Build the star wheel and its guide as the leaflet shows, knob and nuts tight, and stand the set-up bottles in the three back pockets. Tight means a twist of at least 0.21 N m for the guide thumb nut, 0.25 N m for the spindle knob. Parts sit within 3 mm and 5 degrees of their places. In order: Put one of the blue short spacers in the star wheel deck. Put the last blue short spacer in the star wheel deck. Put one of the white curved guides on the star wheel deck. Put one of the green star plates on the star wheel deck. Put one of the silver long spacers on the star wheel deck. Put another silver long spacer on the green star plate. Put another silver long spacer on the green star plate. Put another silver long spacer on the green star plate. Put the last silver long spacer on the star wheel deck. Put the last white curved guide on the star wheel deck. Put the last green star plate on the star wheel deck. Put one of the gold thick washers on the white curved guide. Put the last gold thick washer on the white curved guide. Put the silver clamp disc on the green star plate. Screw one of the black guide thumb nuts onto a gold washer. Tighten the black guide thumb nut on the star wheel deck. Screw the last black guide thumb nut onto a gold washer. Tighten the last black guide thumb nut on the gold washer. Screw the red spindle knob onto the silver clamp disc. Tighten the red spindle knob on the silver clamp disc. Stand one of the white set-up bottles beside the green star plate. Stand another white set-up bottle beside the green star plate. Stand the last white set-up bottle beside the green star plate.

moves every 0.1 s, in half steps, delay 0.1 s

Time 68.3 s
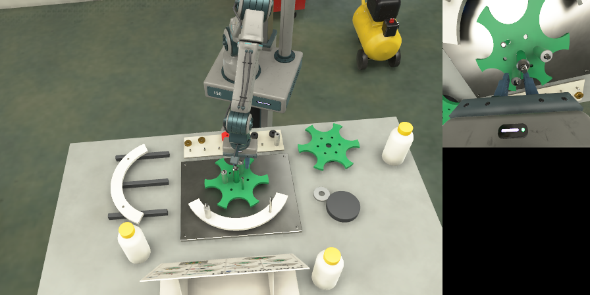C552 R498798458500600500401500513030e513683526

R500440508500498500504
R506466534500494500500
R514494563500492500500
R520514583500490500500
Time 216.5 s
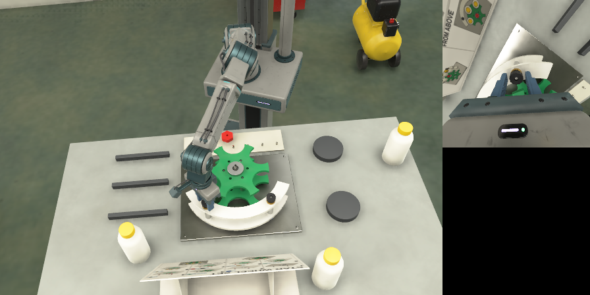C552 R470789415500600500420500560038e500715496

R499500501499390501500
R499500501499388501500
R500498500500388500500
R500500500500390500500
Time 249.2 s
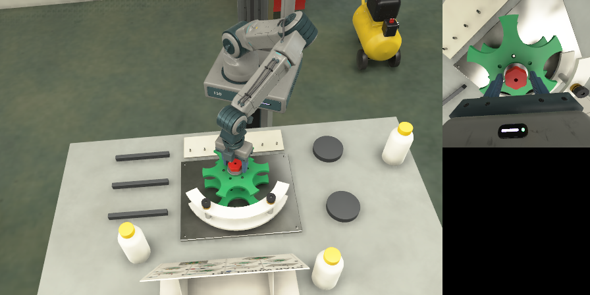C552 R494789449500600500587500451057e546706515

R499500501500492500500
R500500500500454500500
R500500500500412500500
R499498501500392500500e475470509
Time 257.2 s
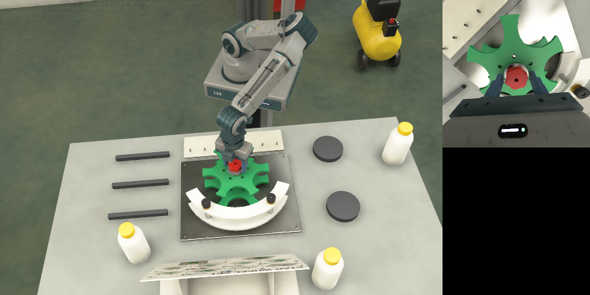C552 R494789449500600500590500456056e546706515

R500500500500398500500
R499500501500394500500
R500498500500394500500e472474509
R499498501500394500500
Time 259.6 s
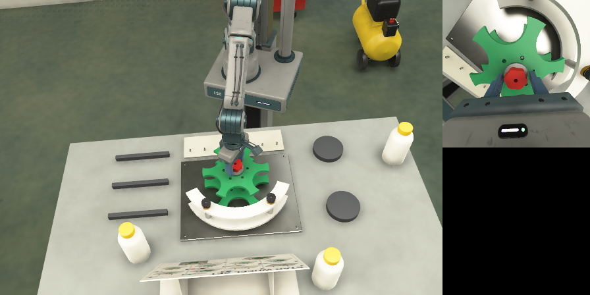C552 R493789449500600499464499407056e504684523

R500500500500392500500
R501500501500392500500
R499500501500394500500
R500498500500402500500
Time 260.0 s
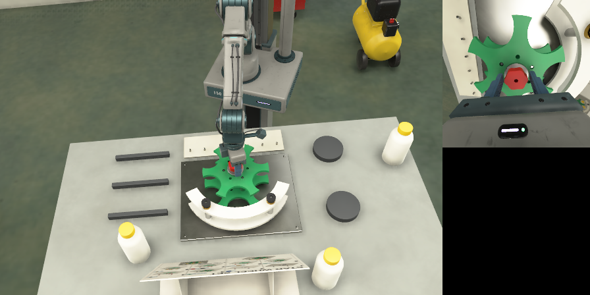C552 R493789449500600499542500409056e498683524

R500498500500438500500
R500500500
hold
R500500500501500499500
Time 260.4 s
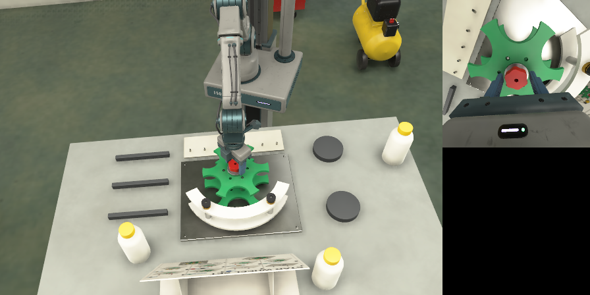C552 R494789449500600499565500424056e496683524

hold
hold
R500500500500500500460
R500500500500500500460
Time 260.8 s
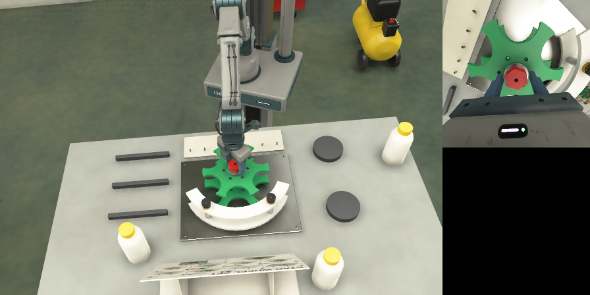C552 R494789449500600500565500424047e495684524

R500500500500500500490
R500500500500500500490
R500500500500508500490
R500500500500546500500e520498500
R500500500500586500500
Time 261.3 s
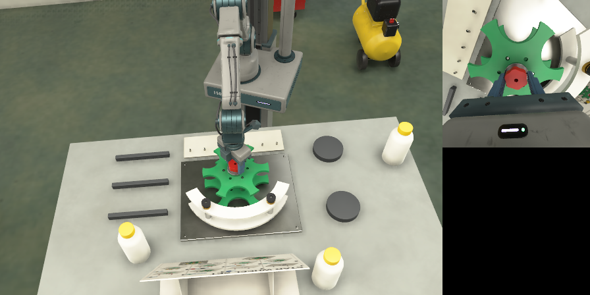C552 R494789449500600500564500423047e496684524

R500500500500606500500
R500500500500610500500
R500500500500610500500
R500500500500610500500
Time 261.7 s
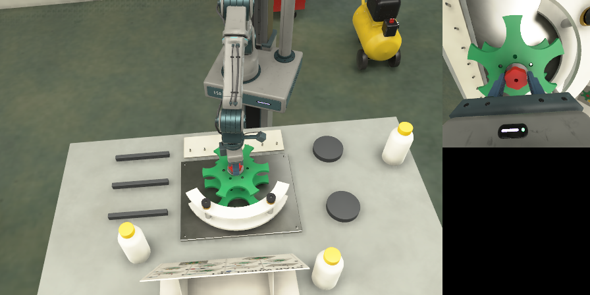C552 R494789449500600500487500401047e503684523

R500500500501610501500e537506497
R500500500501610501500
R499500499500610500500
R499500499500610500500
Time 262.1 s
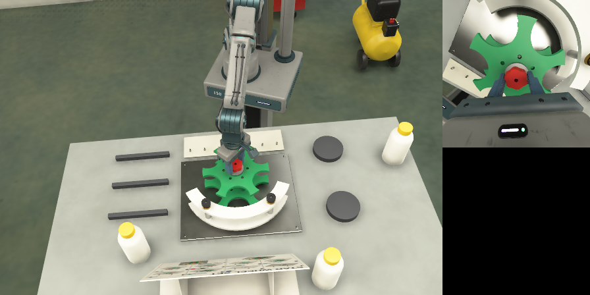C552 R494789449500600499419500441047e510684523

R499500499500610500500
R499500499500604500500
R499500499500568500500
hold
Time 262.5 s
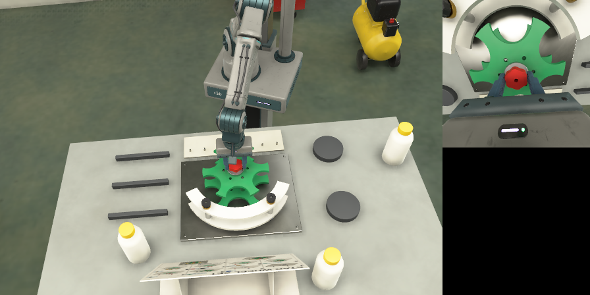C552 R494789449500600499400500505047e514685523

hold
hold
hold
R500500500501530499500e515506496
R500500500501558499500
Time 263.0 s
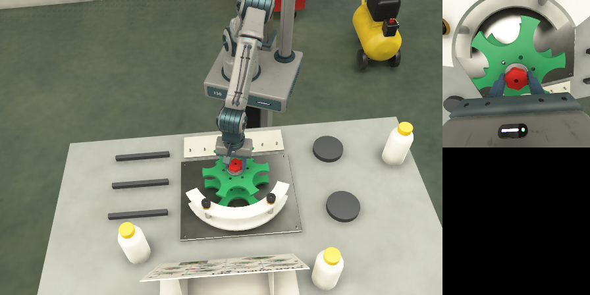C552 R494789449500600499401500516046e515686522

R499500499500570500500
R499500499500568500500
R499500499500546500500
R500500500500486500500
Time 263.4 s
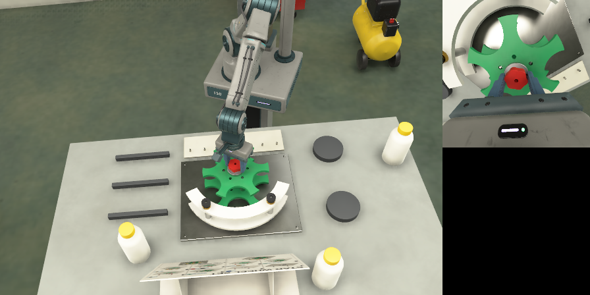C552 R494789449500600499419500558047e519687521

hold
hold
hold
hold
R500500503500522500500
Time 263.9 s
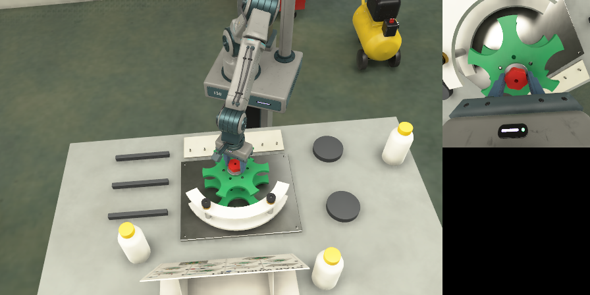C552 R494789449500600500414500551046e518687522

R500498503500550500500
R500498500500570500500
R500500500500484500500
hold
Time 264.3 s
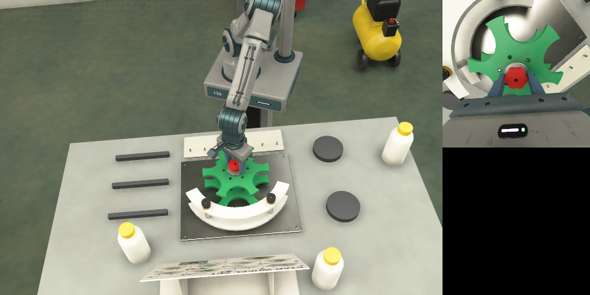C552 R494789449500600500432500573047e520687522

hold
hold
hold
R499500499500524500500
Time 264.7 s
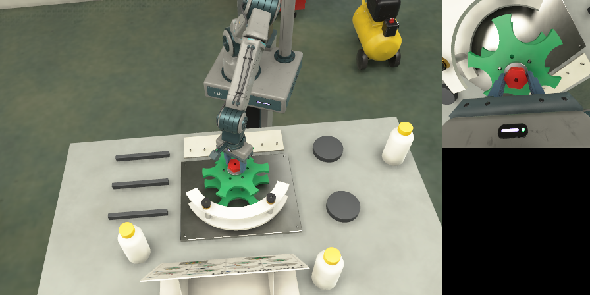C552 R494789449500600500419500559046e518687522

R497500497500552500500
R497500497500568500500
R500500500500566500500e527510495
R501500501500544500500
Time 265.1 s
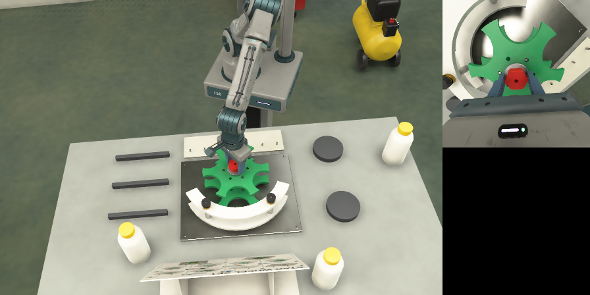C552 R493789449500600499439500579047e521688521

R499500499500484500500
hold
hold
R500500500
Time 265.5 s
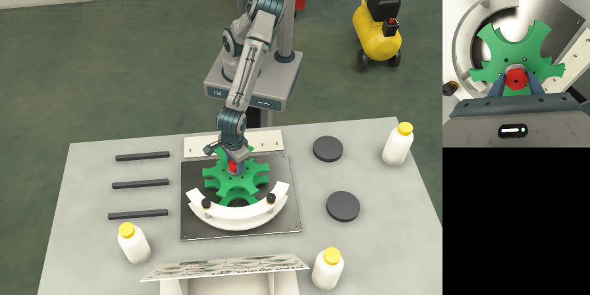C552 R493789449500600500443500582047e522688521

hold
R500500500499512501500
R501500501499546501500
R501500501500580500500
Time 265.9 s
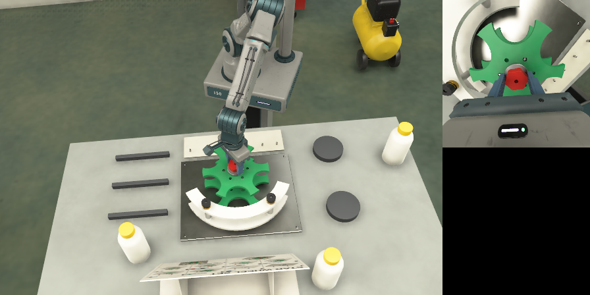C552 R493789449499600499447500585047e523688521

R500500500500482500490
R499500499500444500490
R499500499500472500490
hold
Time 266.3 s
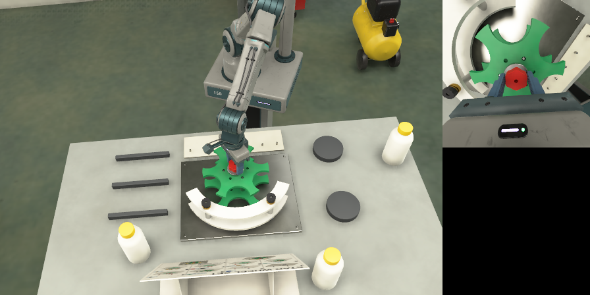C552 R493789449500600500447500585046e522688521

hold
R500500500500534500500
R500500500500572500500
R504500501500592500500e535516495
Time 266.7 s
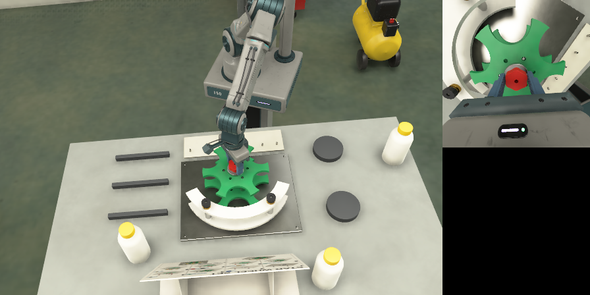C552 R493789449500600499460500592046e524689521

R503500500500590500500
R499500499500466500500
hold
hold
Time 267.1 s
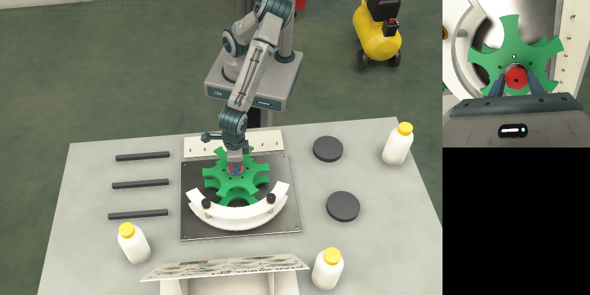C552 R494789449500600500473500596047e524689521

hold
hold
R499500499500532500500
R500498500500570500500
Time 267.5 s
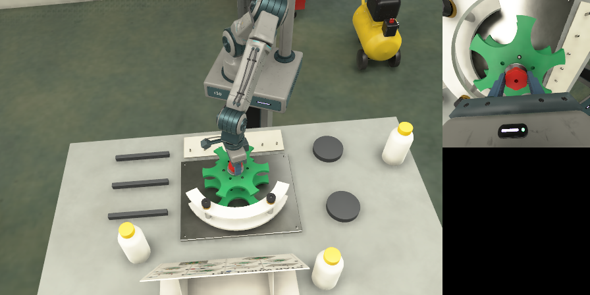C552 R493789449500600500472500596046e525690520

R503498500500592500500
R499500499500478500490
R496502499500440500490
R496502499500472500490
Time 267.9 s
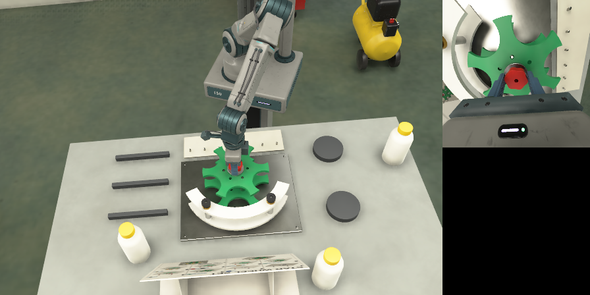C552 R494789449500600500495500600046e526690520

hold
hold
R496502499499536501500
R496502499499572501500e530514495
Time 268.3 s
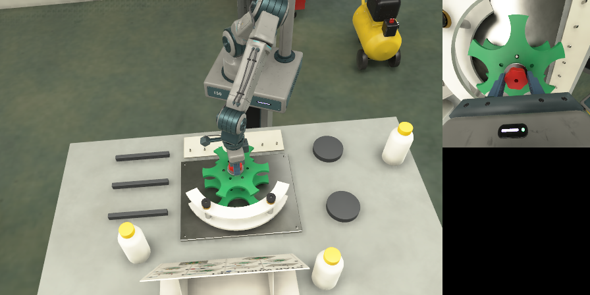C552 R494789449500600500483500599046e524689520

R499502499500592500500
R500500500500500500500
hold
hold
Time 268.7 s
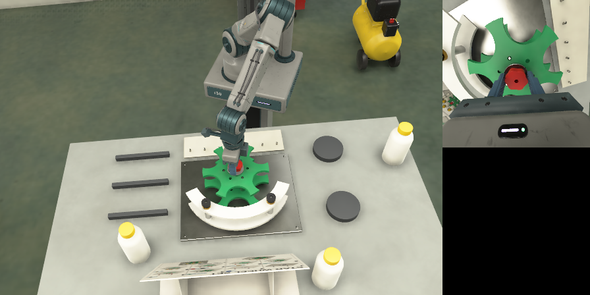C552 R494789449500600500510500600046e527691520

hold
hold
R497500500500502500500
R497500500500532500500
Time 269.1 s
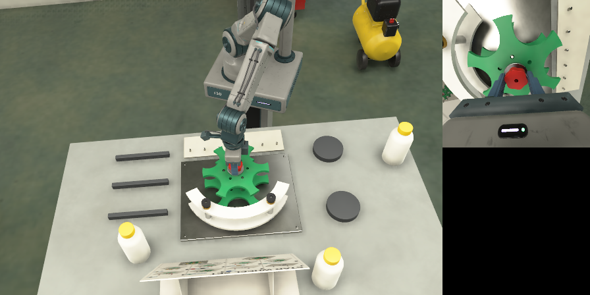C552 R494789449500600500509500600046e527690520

R497500500501570501500
R501500499501590501500
R500500500500486500500
hold
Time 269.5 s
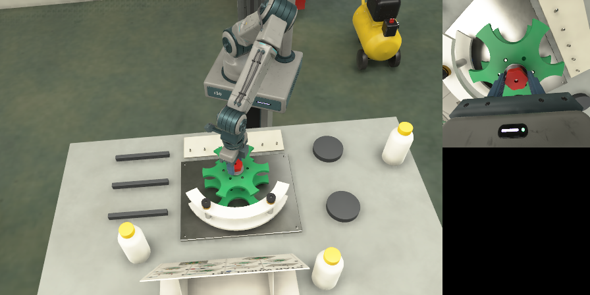C552 R494789449500600500536500593047e529692520

hold
hold
hold
R500500500500534500500
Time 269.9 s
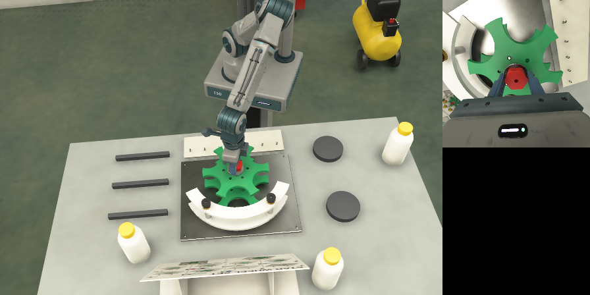C552 R493789449500600500525500597047e528691520

R500500500501570501500
R503500500501592501500e537524491
R501500499503590500500
R500500500500482500500
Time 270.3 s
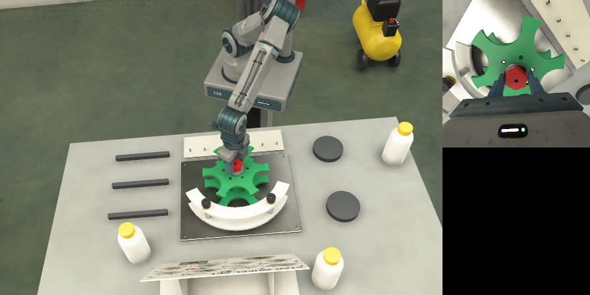C552 R494789449500600500572500569047e534695519

hold
hold
R499500501500496500490
R500500500500498500490
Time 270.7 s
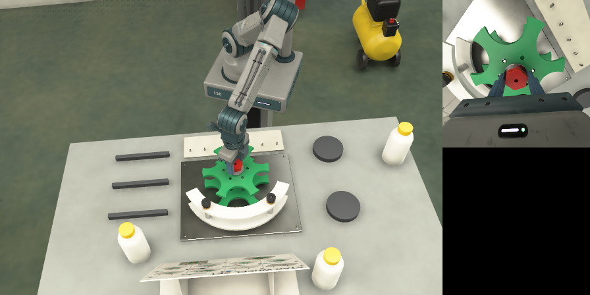C552 R494789449499600500554500584046e531693519

R500500500500506500490
R500500500501538499500
R500500500501576499500
R500500500500486500490
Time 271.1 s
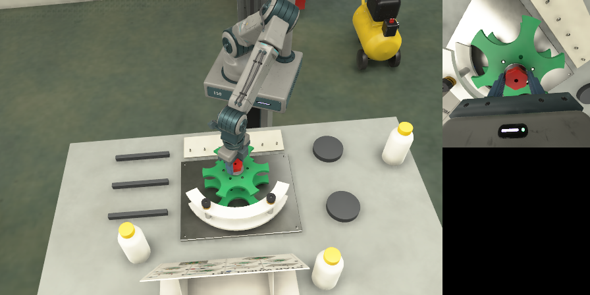C552 R494789449500600500567500574048e532693519

R500500500499448501490
R499500501500474500490
R499500501500500500490
R500500500500500500490
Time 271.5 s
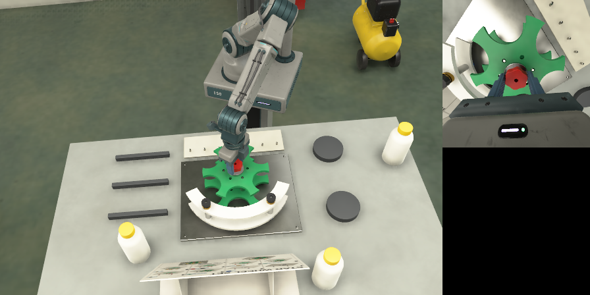C552 R494789449500600500556500583046e531693520

R500500500500508500490
R500500500500532500500
R499500501500558500500
R500500500500486500500
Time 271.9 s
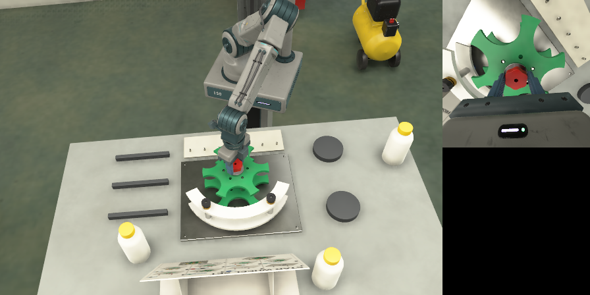C552 R494789449500600500566500575047e531693519

hold
hold
R500500500500496500490
R500500500500496500490
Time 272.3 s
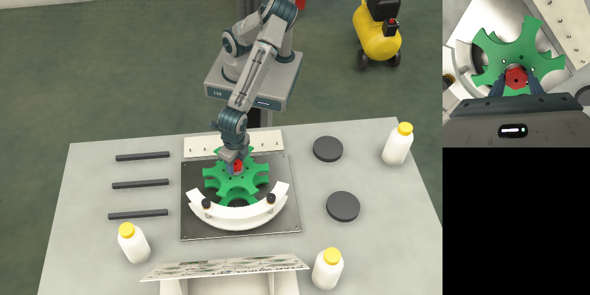C552 R494789449500600500558501582046e531693520

R500500500500510500490
R500500500500544500500
R500500500501578499500
R500500500500496500500
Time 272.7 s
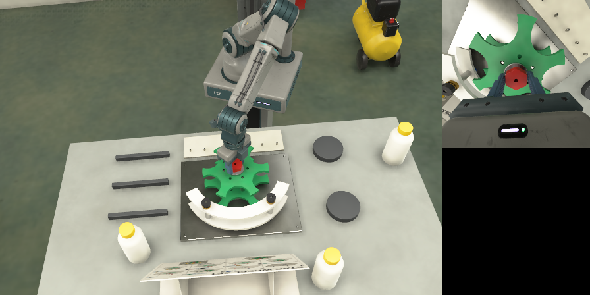C552 R494789449500600500578500563047e533694519

hold
hold
hold
hold
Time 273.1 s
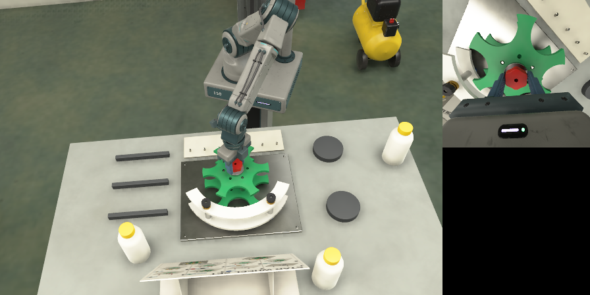C552 R494789449500600500567501574046e531693519

R499500501500532500500
R499500501500570500500
R500500500500592500500
R500500500501592499500e534526491
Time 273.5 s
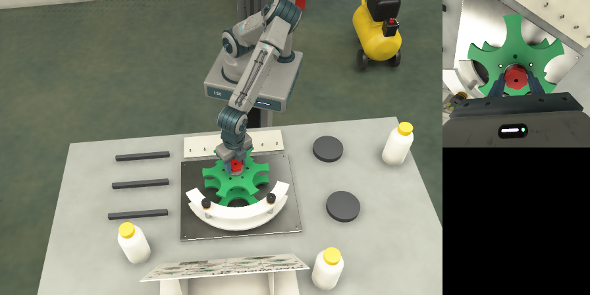C552 R494789449500600500590500543048e535695519

R500500500500466500500
hold
hold
hold
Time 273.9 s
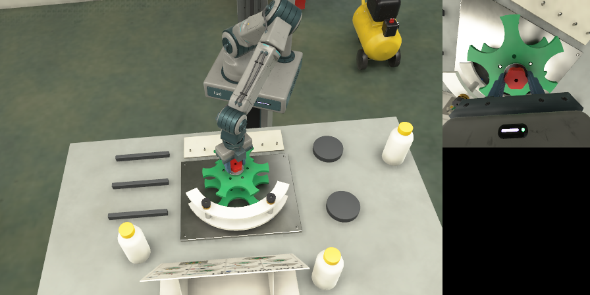C552 R494789449500600500584500554046e534695519

hold
R500500500499532501500
R500500500500568500500
R499500501500590500500
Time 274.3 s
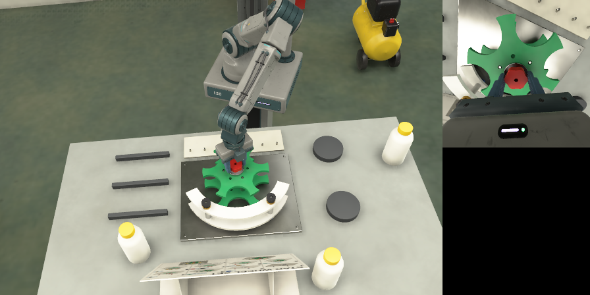C552 R494789449500600499594501535046e536696518

R499500501500590500500
R500500500500482500500
R500500500500446500490
R500500497500474500490
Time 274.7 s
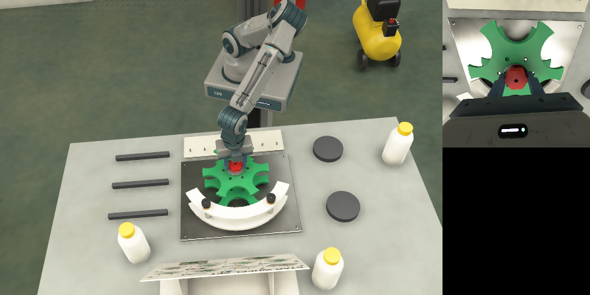C552 R494789449500600500597500526046e536696518

R500500497500496500490
hold
R500500497500498500515
R500500497500498500511
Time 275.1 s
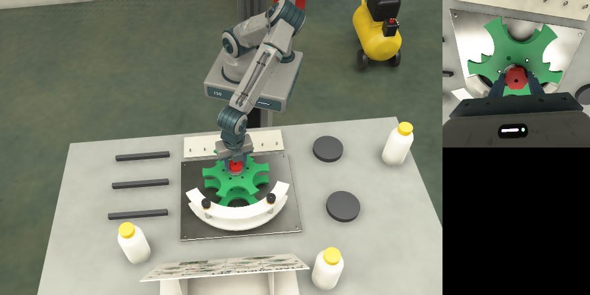C552 R494789449500600500597501526055e536696518

hold
hold
R499498501500488500500
R500500500500454500500
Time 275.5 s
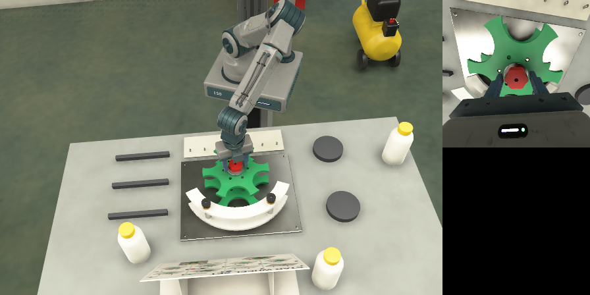C552 R494789449500600500596500527057e536696518

R500500500499420499500
R500500500499402499500e470480507
R500498500500400500500
R500500500499400501500
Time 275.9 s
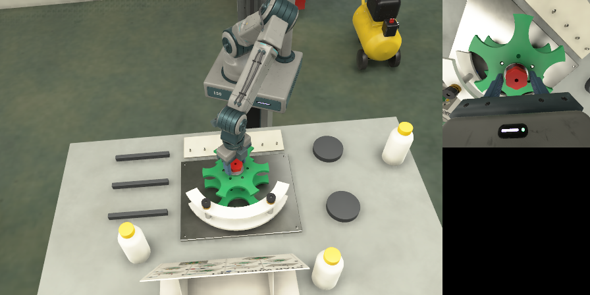C552 R494789449500600500558500582057e530692520

R500500500500400500500
R499500501500400500500
R500500500500400500500
R500498500500400500500
